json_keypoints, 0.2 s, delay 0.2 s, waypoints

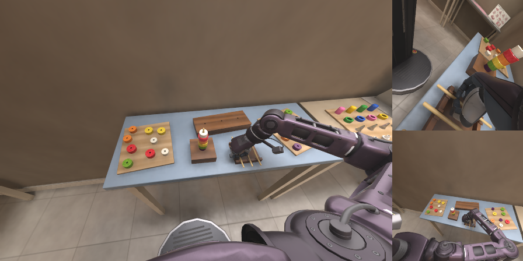R 352 -245 875, -2 -20 -98, 12 97 -20, 0, tips 15 31 90, 16 45 91, 5 36 58, -8 34 52, -17 33 47. Base. Camera 126 -19 1353, 64 -13 -76, -20 -98 0
{"arm": {"points": [354.1, -220.7, 992.8, 350.8, -254.3, 877.2, 353.3, -234.8, 873.2], "thumb": [14.8, 31.1, 89.6], "index": [16.4, 44.8, 91.3], "middle": [5.2, 36.3, 58.2], "ring": [-8.4, 33.6, 52.5], "little": [-17.4, 33.0, 46.9]}, "base": [0.0, 0.0, 0.000]}

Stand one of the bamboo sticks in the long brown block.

{"arm": {"points": [354.5, -220.6, 995.5, 351.1, -254.3, 879.9, 353.8, -234.9, 875.9], "thumb": [14.8, 36.1, 87.6], "index": [17.0, 40.2, 88.9], "middle": [5.2, 36.3, 53.7], "ring": [-8.3, 33.6, 49.3], "little": [-17.4, 33.5, 43.9]}, "base": [0.1, 0.2, 0.000]}
